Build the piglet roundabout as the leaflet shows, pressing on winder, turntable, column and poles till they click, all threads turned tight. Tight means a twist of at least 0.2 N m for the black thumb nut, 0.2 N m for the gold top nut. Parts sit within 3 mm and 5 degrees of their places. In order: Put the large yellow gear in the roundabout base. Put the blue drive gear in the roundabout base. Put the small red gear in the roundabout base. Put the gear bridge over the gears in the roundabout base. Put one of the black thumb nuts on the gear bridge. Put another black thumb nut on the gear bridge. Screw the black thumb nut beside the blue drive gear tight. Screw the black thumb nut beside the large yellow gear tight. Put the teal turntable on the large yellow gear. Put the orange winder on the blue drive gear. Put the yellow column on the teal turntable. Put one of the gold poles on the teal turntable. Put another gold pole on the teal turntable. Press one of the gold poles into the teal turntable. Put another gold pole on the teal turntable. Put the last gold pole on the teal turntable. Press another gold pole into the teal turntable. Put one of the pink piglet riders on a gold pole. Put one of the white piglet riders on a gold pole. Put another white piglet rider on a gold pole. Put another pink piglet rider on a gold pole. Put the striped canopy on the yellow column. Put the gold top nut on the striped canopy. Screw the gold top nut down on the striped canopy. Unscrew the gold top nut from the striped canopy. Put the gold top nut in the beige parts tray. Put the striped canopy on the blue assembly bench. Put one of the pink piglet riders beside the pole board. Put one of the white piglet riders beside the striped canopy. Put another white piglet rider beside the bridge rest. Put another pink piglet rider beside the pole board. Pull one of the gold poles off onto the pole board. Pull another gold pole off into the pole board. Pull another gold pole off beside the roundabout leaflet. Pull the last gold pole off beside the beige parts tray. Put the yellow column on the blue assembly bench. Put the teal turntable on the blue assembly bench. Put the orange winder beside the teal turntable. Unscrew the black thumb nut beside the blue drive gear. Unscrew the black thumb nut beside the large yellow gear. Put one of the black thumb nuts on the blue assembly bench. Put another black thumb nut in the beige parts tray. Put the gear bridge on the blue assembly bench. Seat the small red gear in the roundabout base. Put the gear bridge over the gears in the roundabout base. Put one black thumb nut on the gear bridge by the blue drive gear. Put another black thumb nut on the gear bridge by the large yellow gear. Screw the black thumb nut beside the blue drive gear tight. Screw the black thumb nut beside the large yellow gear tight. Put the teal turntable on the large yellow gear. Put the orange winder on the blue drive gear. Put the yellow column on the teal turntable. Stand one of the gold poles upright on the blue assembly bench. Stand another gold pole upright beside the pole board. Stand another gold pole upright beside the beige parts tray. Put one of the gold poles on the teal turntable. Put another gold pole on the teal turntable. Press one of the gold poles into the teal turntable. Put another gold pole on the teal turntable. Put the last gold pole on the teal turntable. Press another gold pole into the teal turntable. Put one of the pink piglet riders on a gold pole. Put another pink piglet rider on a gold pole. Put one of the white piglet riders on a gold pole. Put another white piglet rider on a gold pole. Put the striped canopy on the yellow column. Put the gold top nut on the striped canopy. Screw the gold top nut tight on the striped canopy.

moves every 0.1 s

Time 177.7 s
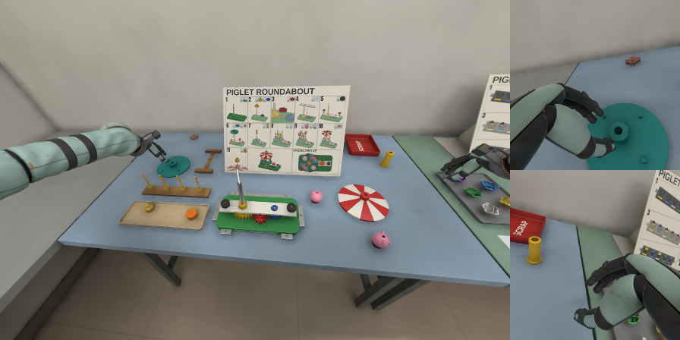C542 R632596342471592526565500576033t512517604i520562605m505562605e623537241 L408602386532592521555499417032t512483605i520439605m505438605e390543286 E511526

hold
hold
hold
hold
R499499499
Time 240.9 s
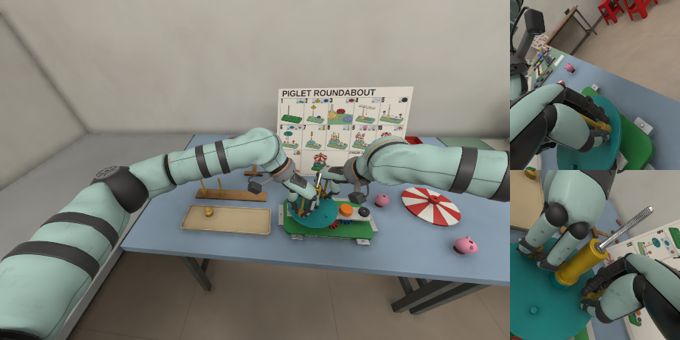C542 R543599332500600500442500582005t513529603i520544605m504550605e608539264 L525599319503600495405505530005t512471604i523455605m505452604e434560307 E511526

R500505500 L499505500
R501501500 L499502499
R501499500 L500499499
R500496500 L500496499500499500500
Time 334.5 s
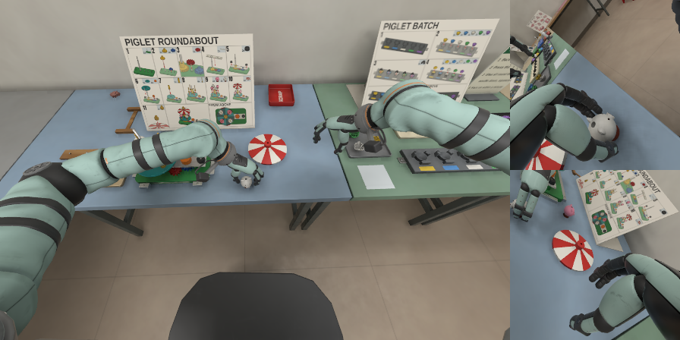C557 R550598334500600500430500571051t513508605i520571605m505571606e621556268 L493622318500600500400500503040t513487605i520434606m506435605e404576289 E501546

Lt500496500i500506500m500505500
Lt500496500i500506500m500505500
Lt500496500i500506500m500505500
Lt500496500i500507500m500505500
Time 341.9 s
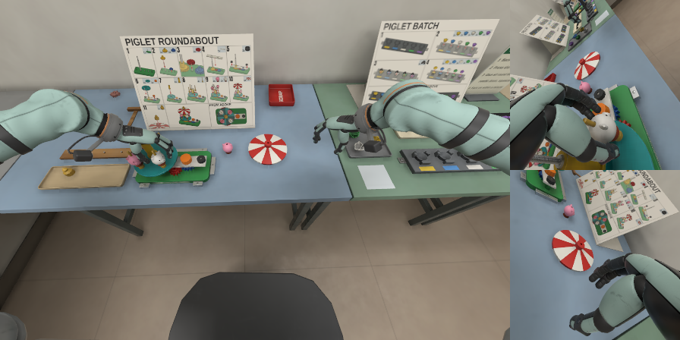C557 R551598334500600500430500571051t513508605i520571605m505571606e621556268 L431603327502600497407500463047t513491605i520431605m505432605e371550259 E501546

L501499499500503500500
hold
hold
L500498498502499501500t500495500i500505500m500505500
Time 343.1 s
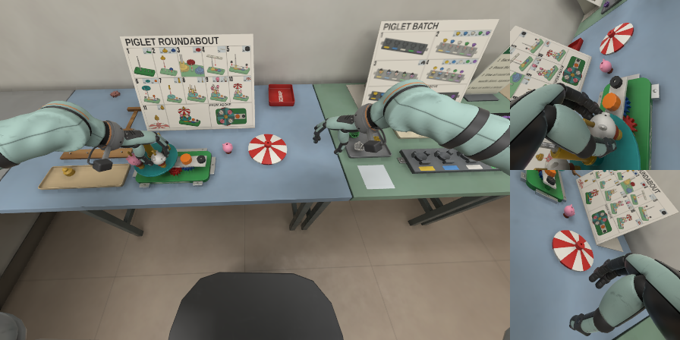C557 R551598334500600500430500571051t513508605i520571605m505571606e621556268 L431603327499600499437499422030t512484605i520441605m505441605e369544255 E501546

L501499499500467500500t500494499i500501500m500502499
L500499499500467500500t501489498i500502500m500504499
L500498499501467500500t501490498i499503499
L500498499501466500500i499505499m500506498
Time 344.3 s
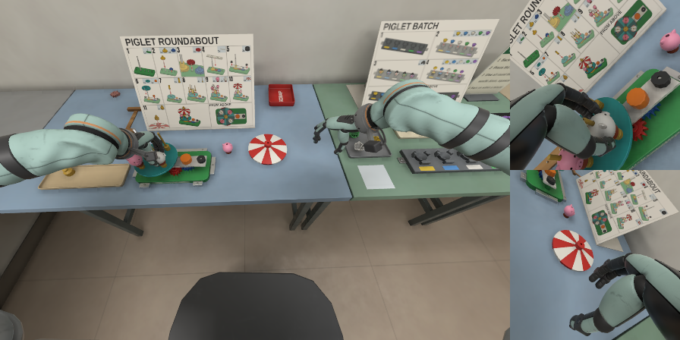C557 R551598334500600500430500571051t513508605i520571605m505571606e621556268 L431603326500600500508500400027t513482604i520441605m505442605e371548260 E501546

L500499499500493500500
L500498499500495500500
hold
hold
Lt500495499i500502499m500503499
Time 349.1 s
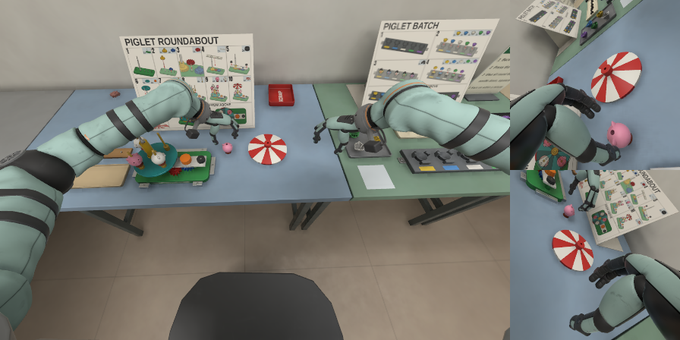C557 R550598334500600500430500571051t513508605i520571605m505571606e621556268 L475611352499600500412499452051t513492605i520429605m505429605e402569291 E501546

L499498499
hold
hold
L501506499
L502515500500501499500
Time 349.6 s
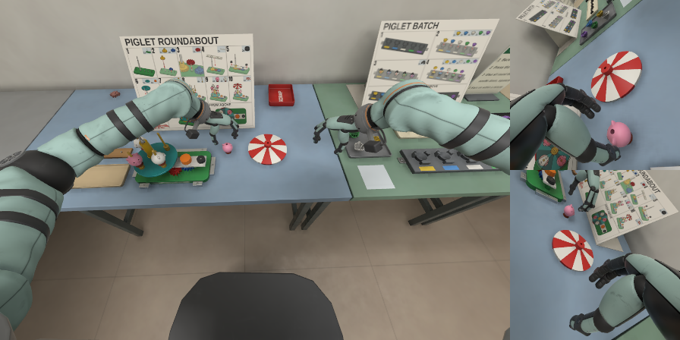C557 R550598334500600500430500571051t513508605i520571605m505571606e621556268 L476612352499600500412499452051t513492605i520429605m505429605e402570291 E501546

L501519500
L500519499501500500500
L500515499
L499510499
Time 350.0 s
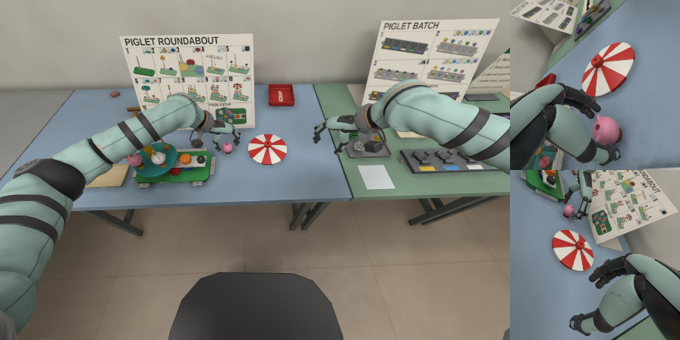C557 R550598334500600500430500571051t513508605i520571605m505571606e621556268 L476620352500600500412500452051t513492605i520429605m505429605e404574289 E501546

L499504498
hold
L500499499
hold
Lt500497500i500503500m500503500
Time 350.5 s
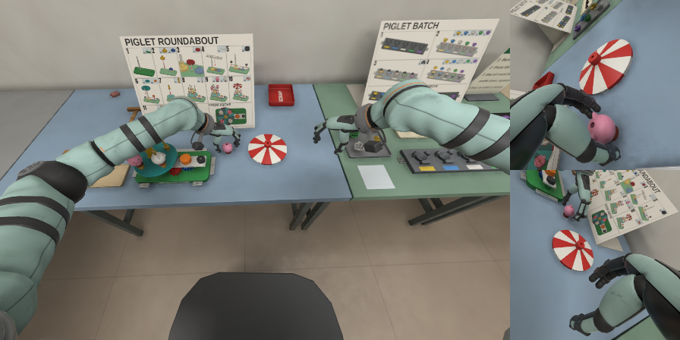C557 R550598334500600500430500571051t513508605i520571605m505571606e621556268 L476622352500600500412500452050t513492605i520429605m505429605e404575289 E501546

Lt500495500i500505500m500505500
Li500505500m500505500
Lt500495500i500505500m500505500
Lt500496500i500505500m500505500
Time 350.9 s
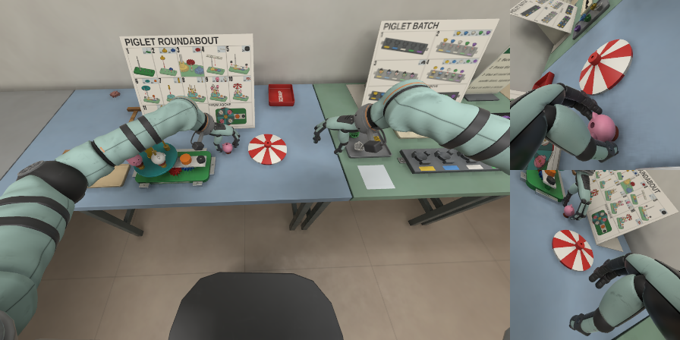C557 R550598334500600500430500571051t513508605i520571605m505571606e621556268 L476622352500600500412500452039t513487605i520435605m505435605e404575289 E501546

Lt500496500i500505500m500505500
Lt500496500i500505500m500505500
Lt500496500i500505500m500505500
Lt500495500i500505500m500505500
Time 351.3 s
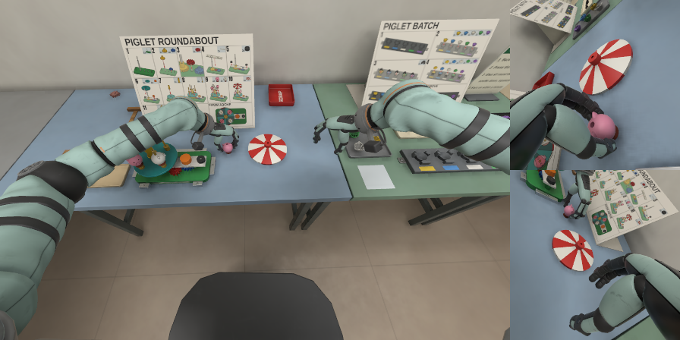C557 R550598334500600500430500571051t513508605i520571605m505571606e621556268 L476622352500600500412500452030t513484605i520441606m505441606e404575289 E501546

Lt499500500i500503500m500505500
Lt500496499i500501499m500501499
Lt500492498i500503499m500502498
L499496499t501489498
L498486499500499500500i499504499m500504499
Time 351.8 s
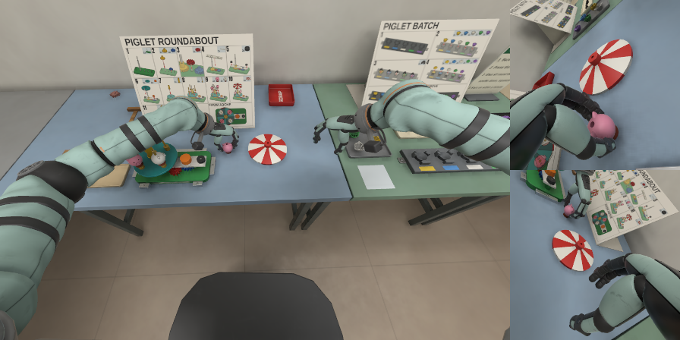C557 R550598334500600500430500571051t513508605i520571605m505571606e621556268 L476622352500600500412500452028t513482604i520441605m505441605e404575289 E501546

L495475498500497500500t501492499
L485470496500491500500
L476470494500485500500
L471470493500482500500
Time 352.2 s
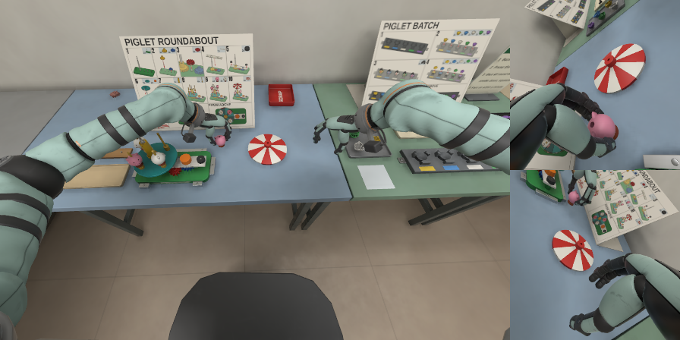C557 R550598333500600500430500571051t513508605i520571605m505571606e621556268 L470610351500600501419500441028t513482604i520442605m505442605e397568287 E501546

L471470493500482500500
L471471493500483500500
L471472493499483500500
L470474493499482500500
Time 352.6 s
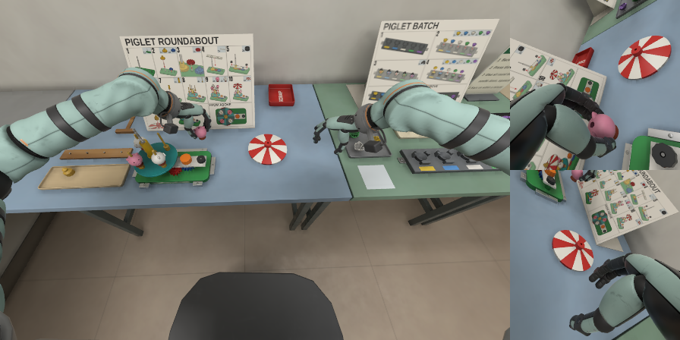C557 R551598334500600500430500571051t513508605i520571605m505571606e621556268 L457598348500600500438500421028t513482604i520442605m505442605e387559281 E501546

L468475493500482500500
L467478492500483500500
L466480492500483500500
L465481492500482500500
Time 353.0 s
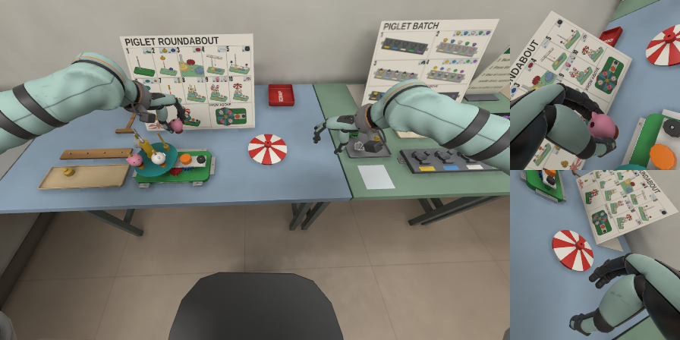C557 R551598334500600500430500571051t513508605i520571605m505571606e621556268 L442589345500600501462501408028t513482604i520442605m505442605e378549273 E501546

L466483492500483500500
L474492493499487500500
L483501495499492501500
L491503498500496501500
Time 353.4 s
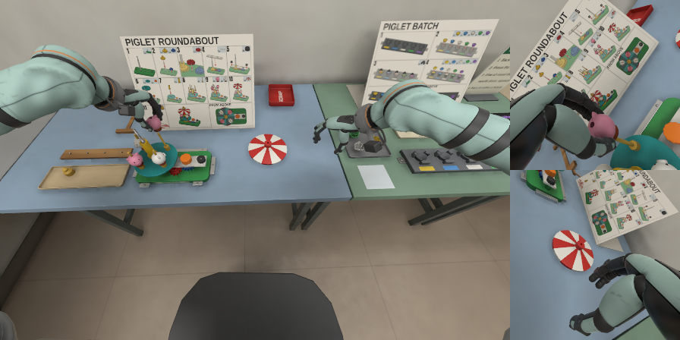C557 R551598334500600500430500571051t513508605i520571605m505571606e621556268 L431585343500600500481500402028t513482604i520442605m505442605e374544266 E501546

hold
hold
hold
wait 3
L501498499
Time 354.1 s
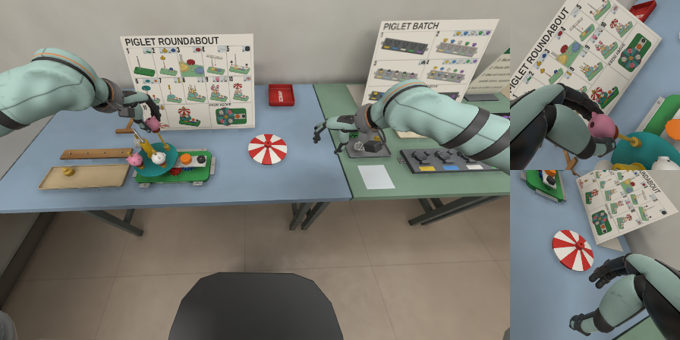C557 R551598334500600500430500571051t513508605i520571605m505571606e621556268 L430586343500600500482500402028t513482604i520442605m505442605e374544265 E501546

hold
hold
hold
L499502499499501500500
L499506499499502501500
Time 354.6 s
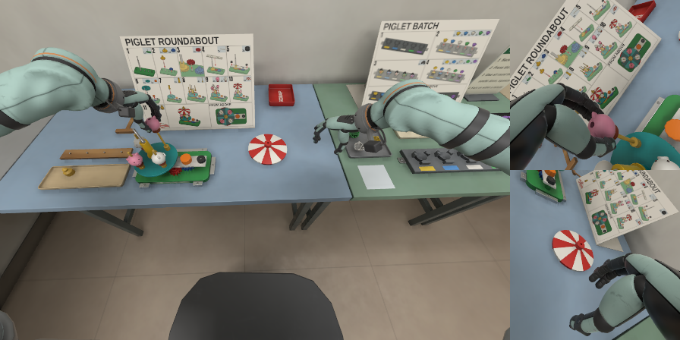C557 R551598334500600500430500571051t513508605i520571605m505571606e621556268 L430586343500600500482500402028t513482604i520442605m505442605e374544266 E501546

L499506499
L500504499
L501503499
L500503499
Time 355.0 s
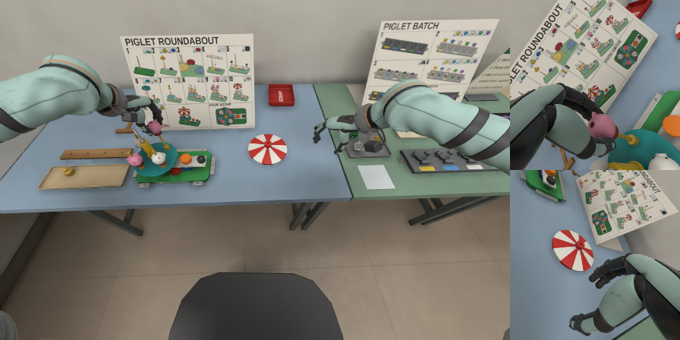C557 R551598334500600500430500571051t513508605i520571605m505571606e621556268 L430589343499600499480499402028t513482604i520442605m505442605e374545266 E501546

L500501499
hold
hold
L500510498500502500500
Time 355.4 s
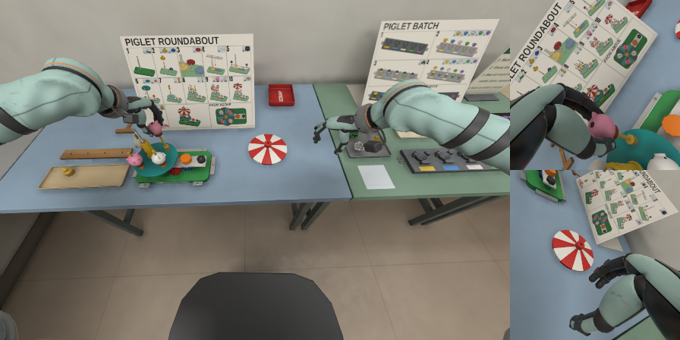C557 R551598334500600500430500571051t513508605i520571605m505571606e621556268 L430590343499600499480499402028t513482604i520442605m505442605e374546266 E501546

L501521498500503500500
L501524498500503500500
L501523498500503500500
L501517498
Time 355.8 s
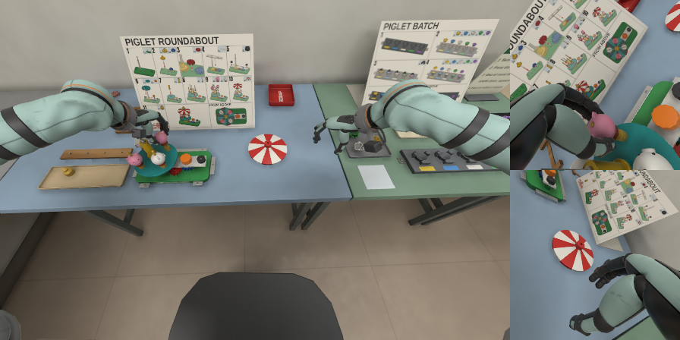C557 R551598334500600500430500571051t513508605i520571605m505571606e621556268 L430600342499600499476499403028t513482604i520442605m505442605e374551266 E501546

L500509499
L500503499
hold
hold
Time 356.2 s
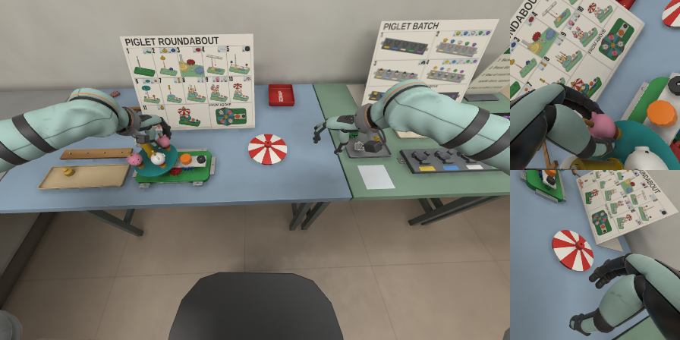C557 R551598334500600500430500571051t513508605i520571605m505571606e621556268 L430603342499600499476499403028t513482604i520442605m505442605e374552266 E501546

hold
Lt500496500i500502500m500502500
Lt499500500i500501500m500501500
Lt500501500i500499500m500499500
Lt500502500i500498500m500498500
Lt500502500i500497500m500497500
Lt500503500i500497500m500497500
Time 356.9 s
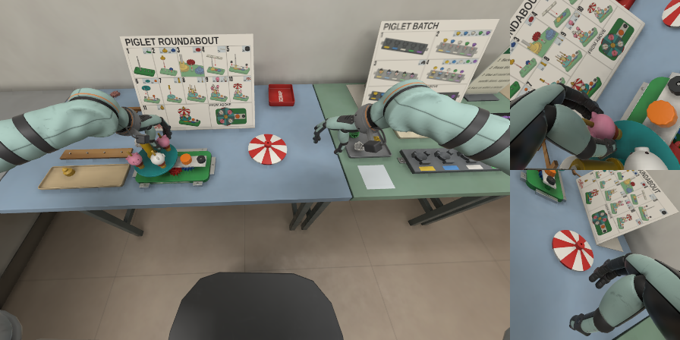C557 R551598334500600500430500571051t513508605i520571605m505571606e621556268 L430603342499600499476499403032t513485605i520439605m505440605e374552266 E501546

Lt500506500i500493500m500492500
Li500493500
Lm500494500
Lt500501500
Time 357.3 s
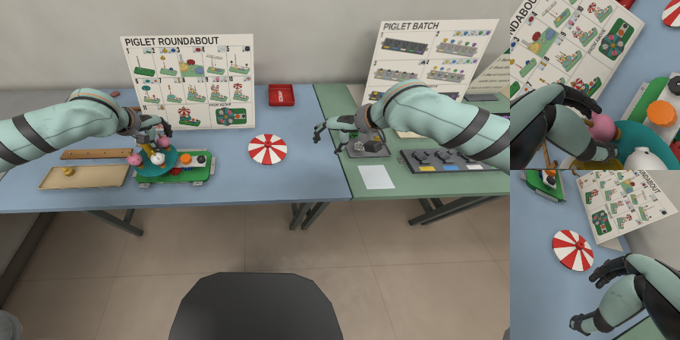C557 R551598334500600500430500571051t513508605i520571605m505571606e621556268 L430603342499600499476499403045t513490605i520432605m505432605e374552266 E501546

hold
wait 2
L500498499
L500490499
L501477499
